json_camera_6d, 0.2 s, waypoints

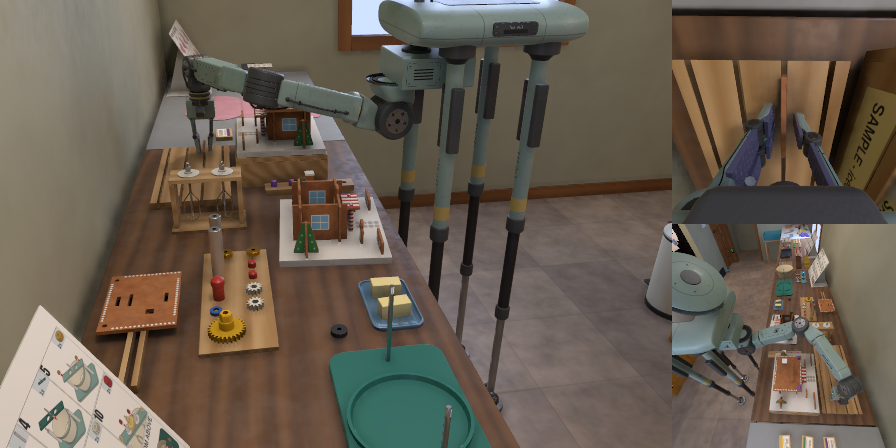R -418 -251 1907, -1 90 44, 98 -7 16, 24. Base. Camera 678, 1 -89 -45
{"arm": {"position": [-0.418, -0.251, 1.907], "rotation": [-0.173, -0.435, 0.884, 0.985, -0.068, 0.159], "gripper": 0.024}, "base": [0.000, 0.000, 0.000]}

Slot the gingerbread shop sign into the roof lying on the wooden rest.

{"arm": {"position": [-0.418, -0.251, 1.907], "rotation": [-0.173, -0.436, 0.883, 0.985, -0.067, 0.159], "gripper": 0.000}, "base": [0.000, 0.000, 0.000]}
